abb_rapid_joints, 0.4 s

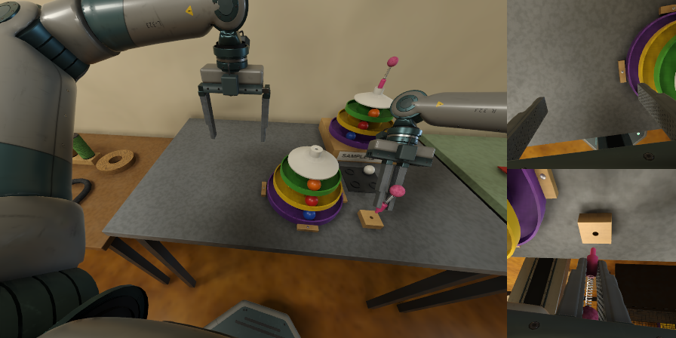R joints 112 38 -121 94 -43 98 -131, 480 -250 936, -64 3 -77, -5 -100 0, 14. L joints 117 38 -91 111 -65 97 -97, 513 168 1067, 1 0 -100, 16 -99 0, 128. Torso joints 594. Camera 135 21 1324, 69 19 -69, 26 -97 0
T_ROB_R: MoveAbsJ [112.2,38.2,-120.7,94.4,-42.7,98.5,-130.8], vmax, fine, tool0;
T_ROB_R: g_MoveTo 14.3;
T_ROB_L: MoveAbsJ [117.5,38.3,-91.2,111.0,-64.6,96.7,-96.9], vmax, fine, tool0;
T_ROB_L: g_MoveTo 128.0;
Set_torso [594.5];

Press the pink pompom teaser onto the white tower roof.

T_ROB_R: MoveAbsJ [112.9,38.3,-120.5,94.2,-42.0,99.6,-130.7], vmax, fine, tool0;
T_ROB_R: g_MoveTo 7.4;
T_ROB_L: MoveAbsJ [116.5,48.7,-92.2,114.8,-66.9,98.8,-103.3], vmax, fine, tool0;
